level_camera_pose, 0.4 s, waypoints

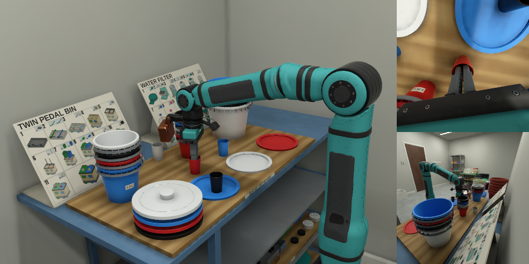R -40 646 1369, 0 100 0, -25 0 -97, 5. Camera 722, -2 37 93, 100 4 0
R490661592500600500475500403005

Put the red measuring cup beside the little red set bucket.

R490662592500600500476500403017
